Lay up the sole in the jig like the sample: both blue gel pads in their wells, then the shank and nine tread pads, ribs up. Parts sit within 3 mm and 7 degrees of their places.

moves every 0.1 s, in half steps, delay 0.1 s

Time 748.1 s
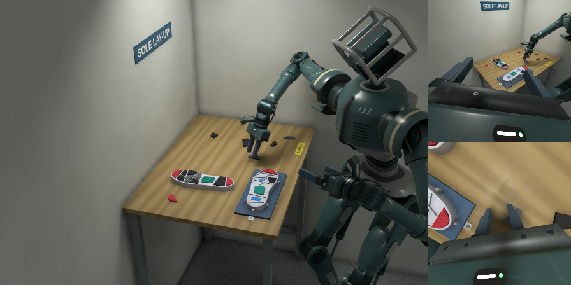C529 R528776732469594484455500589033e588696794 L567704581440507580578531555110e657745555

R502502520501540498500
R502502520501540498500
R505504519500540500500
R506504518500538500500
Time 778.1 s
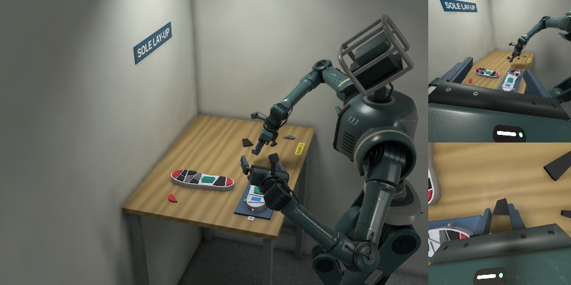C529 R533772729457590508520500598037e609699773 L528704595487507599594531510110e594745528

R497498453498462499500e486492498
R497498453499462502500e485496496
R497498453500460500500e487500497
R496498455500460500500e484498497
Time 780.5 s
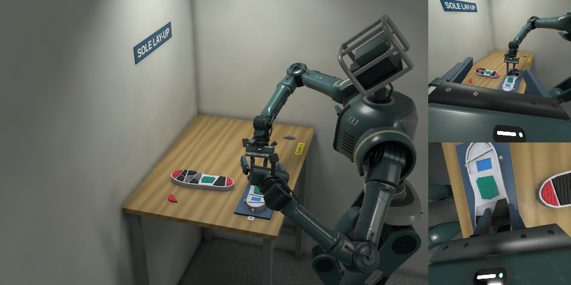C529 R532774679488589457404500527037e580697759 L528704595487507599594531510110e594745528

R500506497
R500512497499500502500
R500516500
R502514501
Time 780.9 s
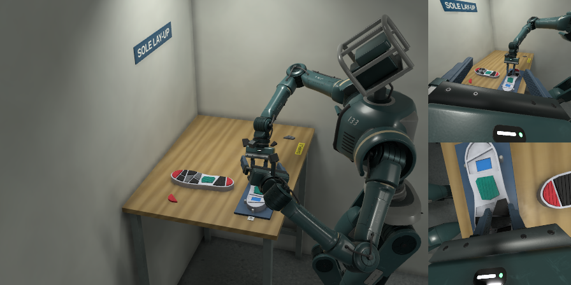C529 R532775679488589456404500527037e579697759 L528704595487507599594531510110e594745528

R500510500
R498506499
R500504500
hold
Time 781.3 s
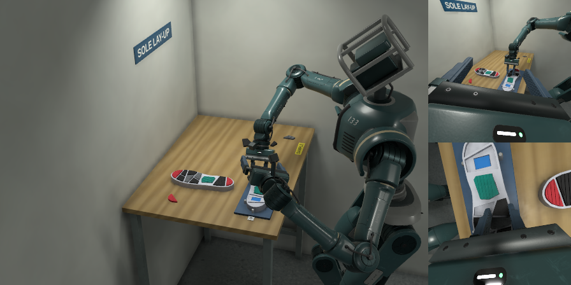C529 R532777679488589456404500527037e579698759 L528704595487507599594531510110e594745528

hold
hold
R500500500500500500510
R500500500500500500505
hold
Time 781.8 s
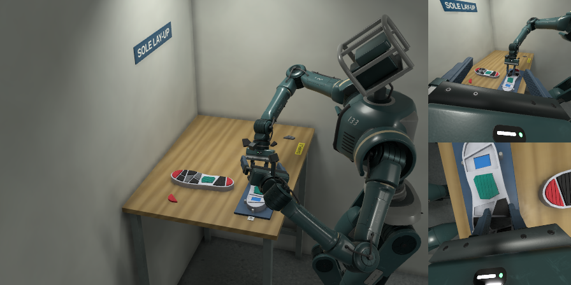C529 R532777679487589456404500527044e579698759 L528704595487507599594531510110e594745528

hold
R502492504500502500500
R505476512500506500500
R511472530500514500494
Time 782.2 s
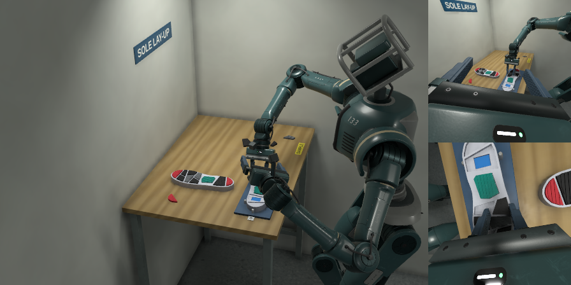C529 R532776680487589456404500528042e580698759 L528704595487507599594531510110e594745528

R520482554500524500500
R528492573501530498500
R531496578501534498500
R531498581503538500500
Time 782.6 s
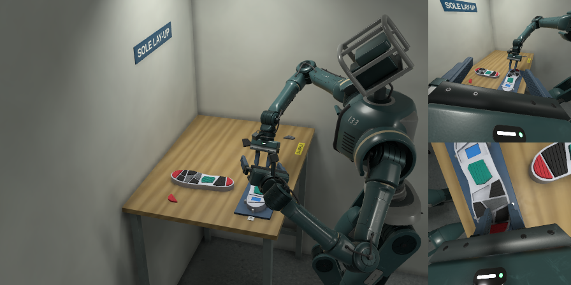C529 R536772692480589460411500545036e591697766 L528704595487507599594531510110e594745528

R533500582502538501500
R532502584500536500500
R533504585501536498500
R534502584501538498500
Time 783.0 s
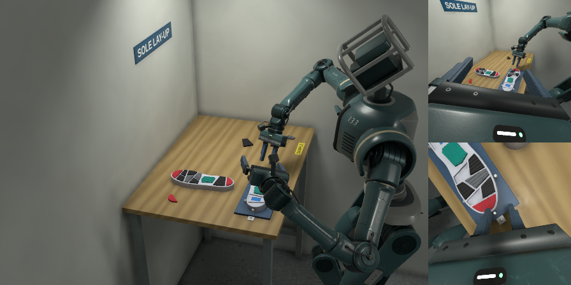C529 R543772709469589467426500567036e611698773 L528704595487507599594531510110e594745528

R533502582501538498500
R532504584501536498500
R532504584501536498500
R534504584501536498500e583512488
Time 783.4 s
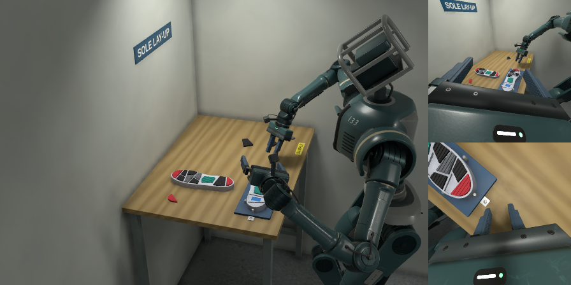C529 R549773727463590477447500585036e630699775 L528704595487507599594531510110e594745528

R534504584501538498500e580516486
R532504584500538500500
R533506585500536500500
R534508584501536498500
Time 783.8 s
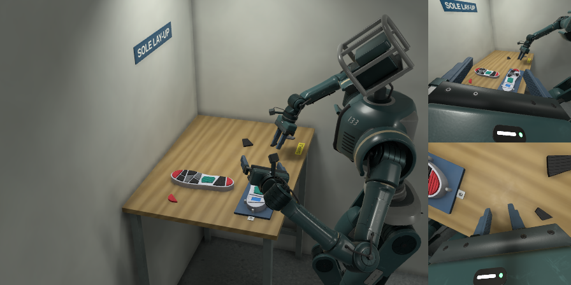C529 R556774745458590488472500596036e646702772 L528704595487507599594531510110e594745528

R534506584501536498500
R533506585501538498500e544508482
R533508585501538498500e538512482
R533510582500536500500
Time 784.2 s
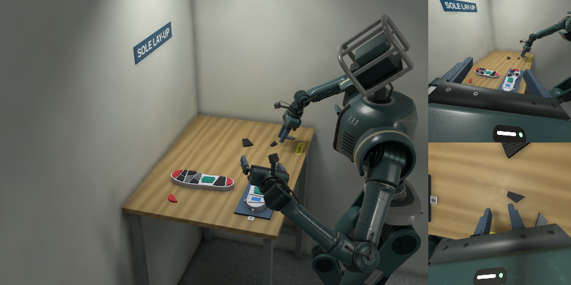C529 R563775763457590499499500600036e657702768 L528704595487507599594531510110e594745528

R534510581500536500500
R534510575501534498500
R527510564501528498500
R520510554501522498500e505504497
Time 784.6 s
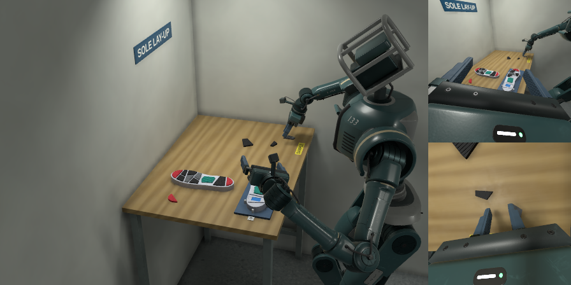C529 R569777780459591510523500597036e663703766 L528704595487507599594531510110e594745528

R517512543500518500500e505506497
R511510527500512500500e501506498
R505506512
hold
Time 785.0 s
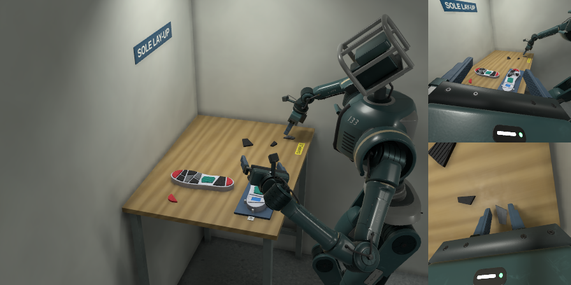C529 R572780787460591514534500594036e663704765 L528704595487507599594531510110e594745528

hold
R498512499
R497524500
R499526502
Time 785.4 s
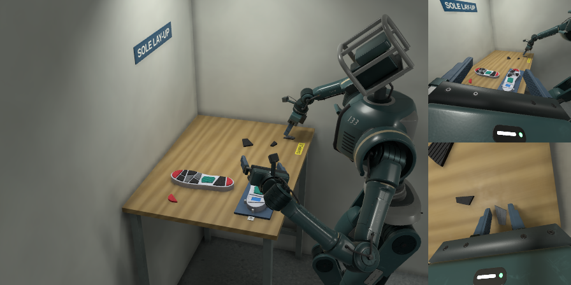C529 R572781788460591514534500594036e663704765 L528704595487507599594531510110e594745528

R499522502500502503500
R500512500
R500504500500500500500
hold
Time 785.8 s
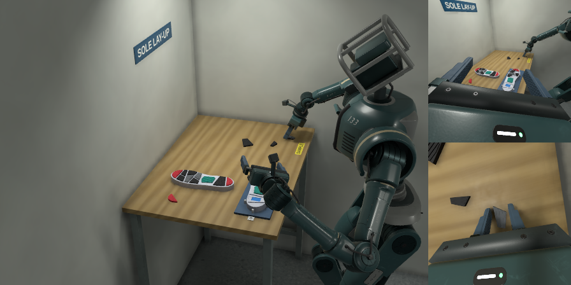C529 R572785788460590515535501594036e661704766 L528704595487507599594531510110e594745528

R500500500500500500485
hold
hold
hold
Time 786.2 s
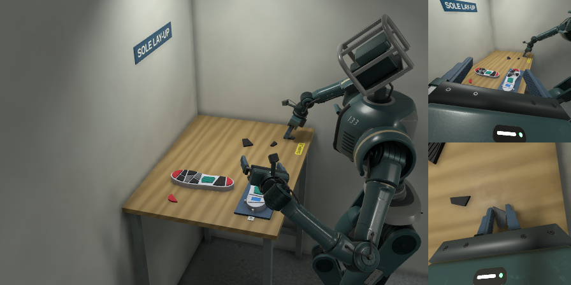C529 R572785788460590515535500594025e661704766 L528704595487507599594531510110e594745528

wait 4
R500498500
R500490500
R500478500
R500474500
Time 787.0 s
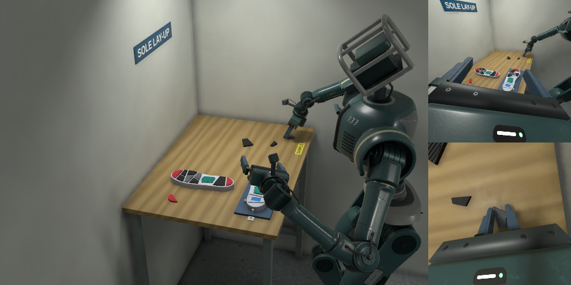C529 R572784788460590515535501594025e662704766 L528704595487507599594531510110e594745528

R500476500e509502495
R498486499e505504497
Re501506498
R500500500
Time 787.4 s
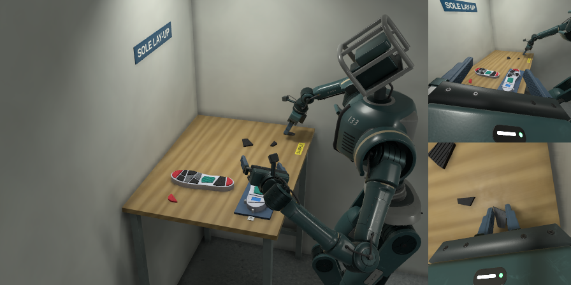C529 R572779788460590515535500594025e663704765 L528704595487507599594531510110e594745528

R502500501
R498498499
R489492483
R474486463500498500500
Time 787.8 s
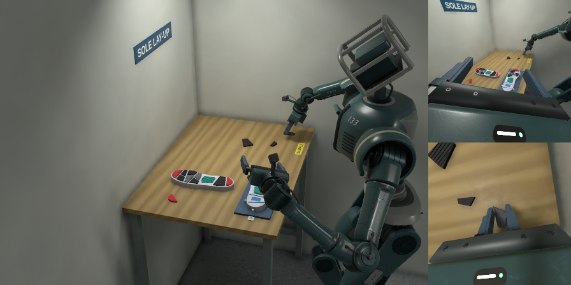C529 R572779787460590515535500594025e663704765 L528704595487507599594531510110e594745528

R459484443500496500500
R449486426
R446488415500496500500e451500521
R446488408500496500500e445502522
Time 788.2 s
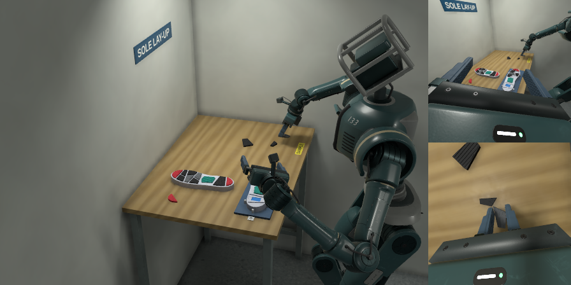C529 R563776774459590514533500594025e658703768 L528704595487507599594531510110e594745528

R448488407500496500500e434498523
R450492404500496500500e423490524
R453492403500494500500e411482522
R457492402e402478517
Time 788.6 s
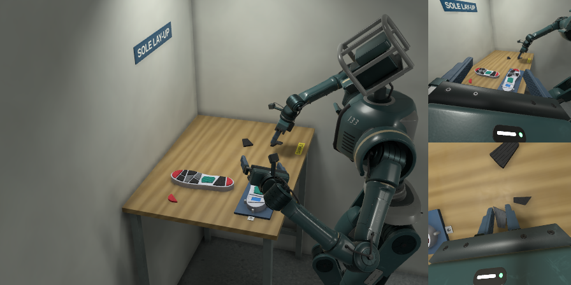C529 R553774754459590513530500595025e644703772 L528704595487507599594531510110e594745528

R459492400500496500500
R460494398500496500500
R465496398500496500500
R467494396500496500500
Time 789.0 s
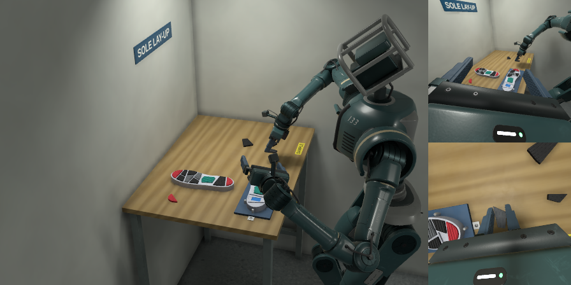C529 R545773732459591511527500596025e622699775 L528704595487507599594531510110e594745528

R471494395499496502500
R474496394500496500500e380490462
R476496394500494500500e382488451
R479498394e385492441
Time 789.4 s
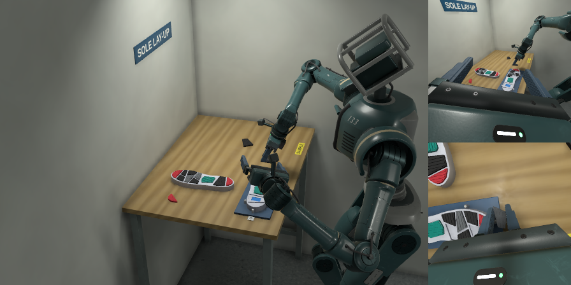C529 R539772710459591510524500597025e597697769 L528704595487507599594531510110e594744528

R482500397500496500500e396504434
R485500399500496500500e407506430
R490502409500496500500e420506433
R492504423499496502500e436506436
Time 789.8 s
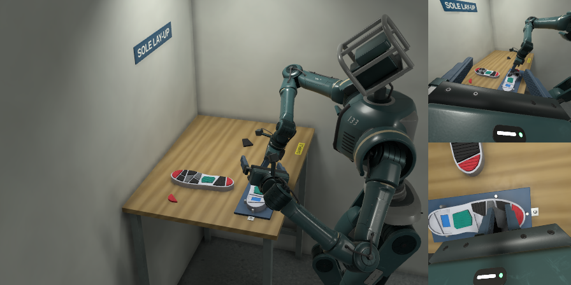C529 R536772688459591509521500598025e575697755 L528704595487507599594531510110e594745528

R496508439e456510447
R496510455
R498506477
hold
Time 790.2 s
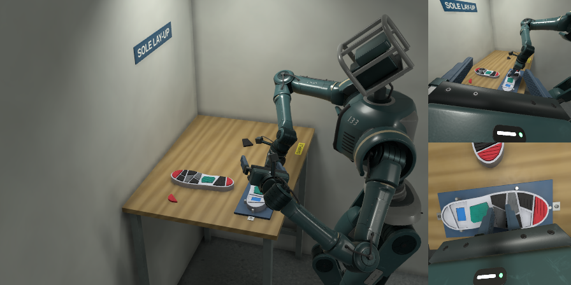C529 R535773677458591508519500598025e564698743 L528704595487507599594531510110e594745528

R500500500
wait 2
R503506500498498499500
R504512498
R503514500497500500500
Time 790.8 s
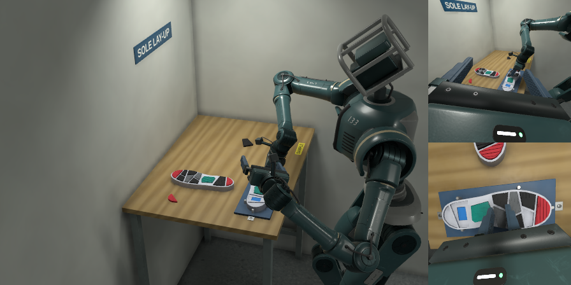C529 R536774676459591507519501598025e564699743 L528704595487507599594531510110e594745528

R500512500
R500508500
R500506500
hold
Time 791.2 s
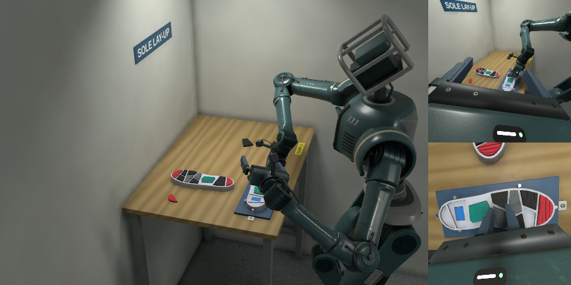C529 R536776676458591506519502598025e564701743 L528704595487507599594531510110e594745528

hold
hold
R500500500500500500510
R500500500500500500505
hold
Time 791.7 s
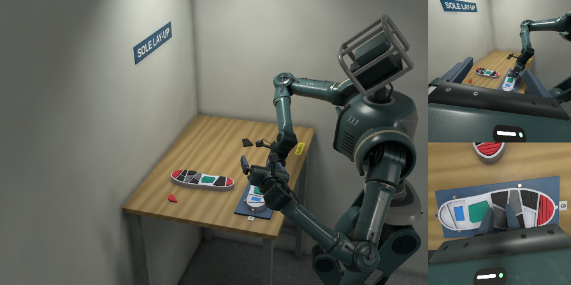C529 R536777676458591506519502598030e564701743 L528704595487507599594531510110e594745528

hold
R500492503500502500500
R502478510500506500500
R505472528500514500500
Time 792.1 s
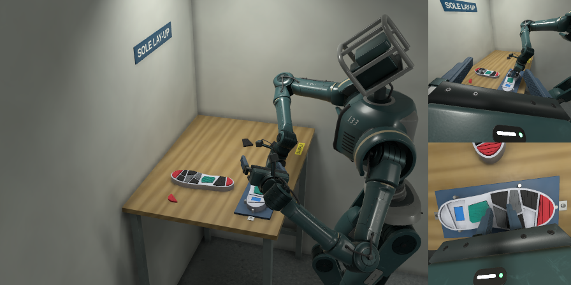C529 R536776676459591506519502598030e564701743 L528704595487507599594531510110e594745528

R511480549500526500500
R514490564500534500503
R516496571503538500500e532494537
R516498571503538500500e533496533
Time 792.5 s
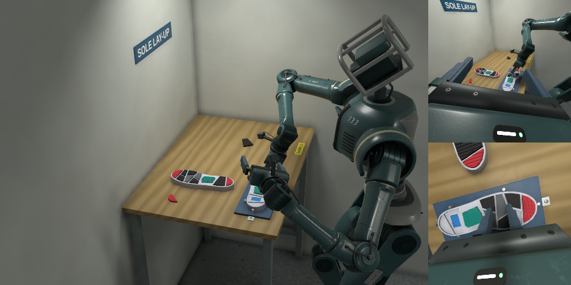C529 R538772685460591513535502594030e569699749 L528704595487507599594531510110e594745528

R516500571500538500500e539498535
R518502572500538500500e541502535
R518502572501538498500e541498535
R519502571503538500500
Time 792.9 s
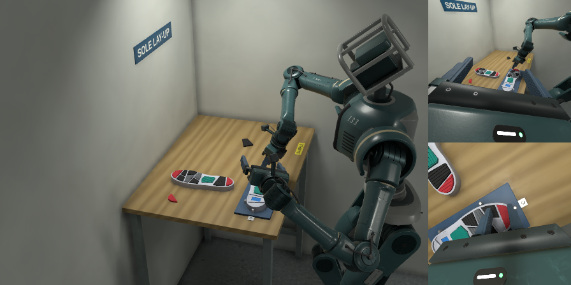C529 R541772701465591524560502580033e577699757 L528704595487507599594531510110e594745528

R518502572502540501500
R518504572500540500500
R516502571501538498500
R517502569501538498500
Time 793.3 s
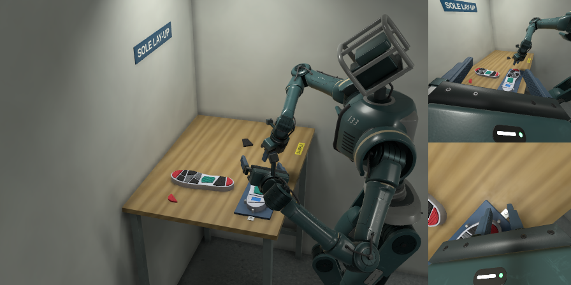C529 R544772716474591533580502560033e587699764 L528704595487507599594531510110e594745528

R519504571502538501500
R519504571502538501500
R519504571501538498500e538492516
R519504568501538498500
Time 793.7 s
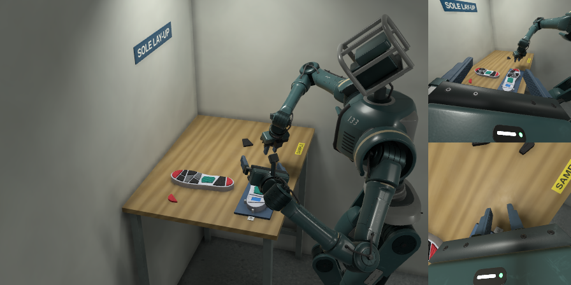C529 R548773731484591539593501535033e596699769 L528704595487507599594531510110e594745528

R516504568500538500500
R517506569500540500500
R517506569500540500500
R520508569501538498500
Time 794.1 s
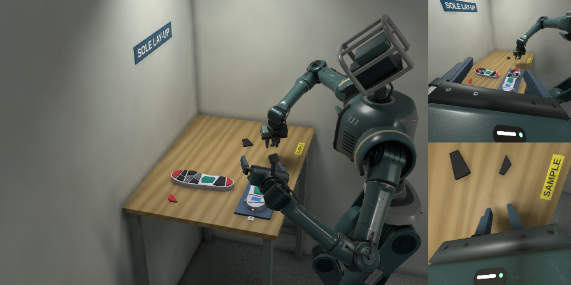C529 R551774746496591542600501508033e604699772 L528704595487507599594531510110e594745528

R519508568503538500500
R519508568502538501500
R517508567500536500500
R517510561500534500500
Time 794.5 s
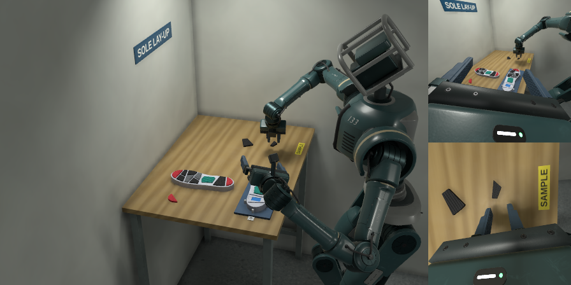C529 R555776760508591541598501480033e611699773 L528704595487507599594531510110e594745528

R515510554501530498500
R511510543501526498500
R509512533500520500500
R506510521500512500500
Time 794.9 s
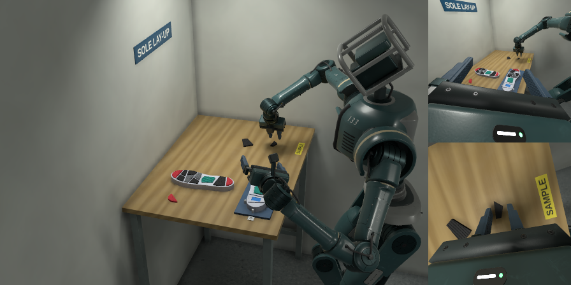C529 R558778772518591538591500458033e613699774 L528704595487507599594531510110e594745528

R502506510
hold
R500500500502500501500
hold
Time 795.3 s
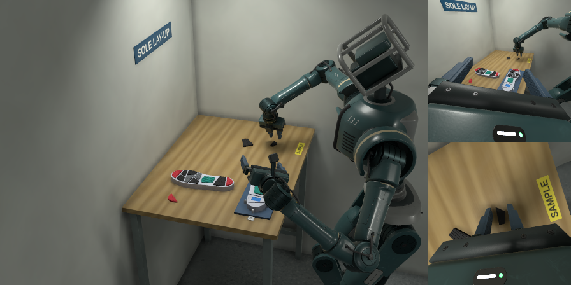C529 R558780775520591537588499453033e614700774 L528704595487507599594531510110e594745528

hold
R500512500499500502500
R500526500499500504500
R499530502
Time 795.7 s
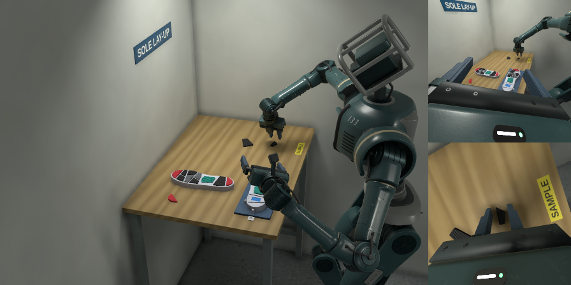C529 R558780775519591537588501453033e614700774 L528704595487507599594531510110e594745528

R500524500500502503500
R500514500
hold
hold
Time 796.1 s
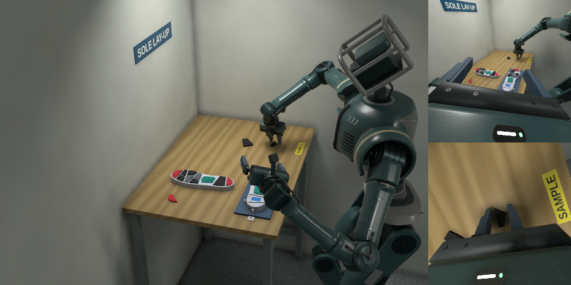C529 R558785775518591537588502452033e613701773 L528704595487507599594531510110e594745528

R498500499500498500484
hold
hold
hold
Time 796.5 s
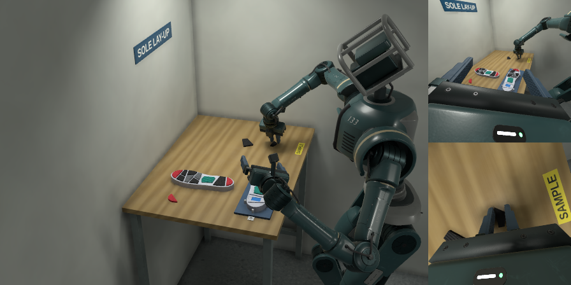C529 R558786775517591537588502453022e613701773 L528704595487507599594531510110e594745528

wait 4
R500498500
R500490500
R500478500
R500474500
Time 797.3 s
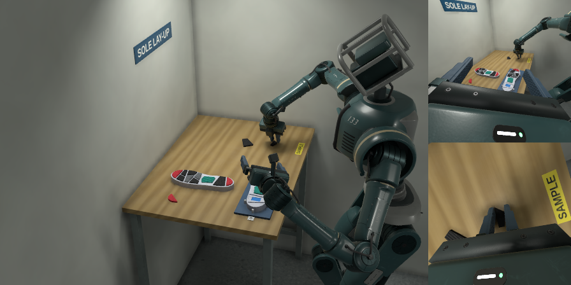C529 R558784775517591537588502453021e613701773 L528704595487507599594531510110e594745528

R500474500
R500484500498502499500
hold
R500500500500500500500
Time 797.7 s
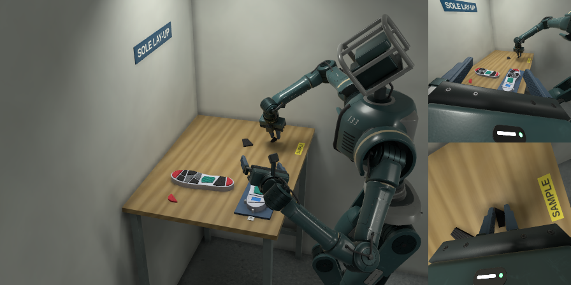C529 R558780775518591537588502452021e615700774 L528704595487507599594531510110e594745528

hold
hold
R497494487500492500500
R492486475500482500500
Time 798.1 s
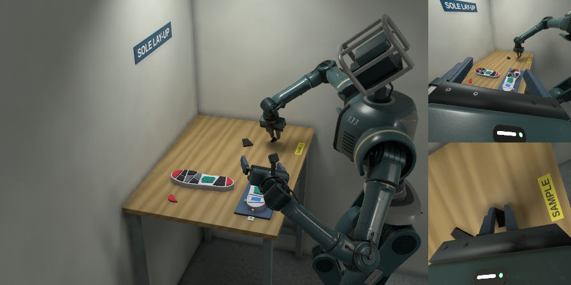C529 R558780774518591537588502453021e615700774 L528704595487507599594531510110e594745528

R490484463500474500500
R489486454500468500500
R488488446498464499500
R487490444498462499500
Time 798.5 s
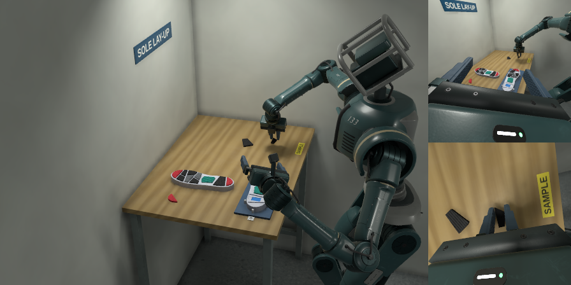C529 R556777766510591540596502472021e615699774 L528704595487507599594531510110e594745528

R487492444498462499500e483494499
R487494444500462500500
R486494442500462500500
R488494443500462500500
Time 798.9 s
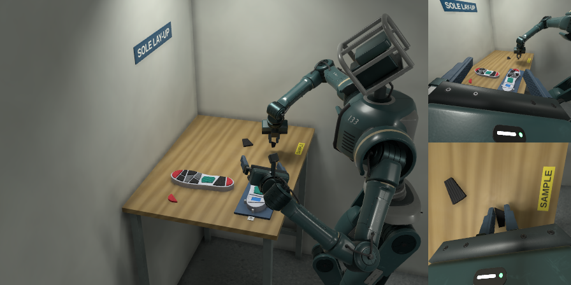C529 R554775754499591541600502499021e612699773 L528704595487507599594531510110e594744528

R488494443500462500500
R486494442498462499500
R486494442498462499500
R486496442500462500500e470496493
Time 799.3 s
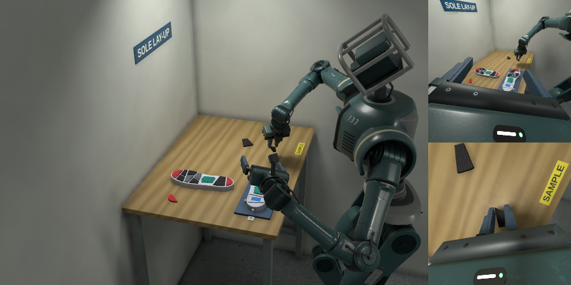C529 R551773742488591539596501527021e607699772 L528704595487507599594531510110e594744528

R488496443500462500500e466494490
R486496442500462500500
R486496442500462500500
R486496442500462500500
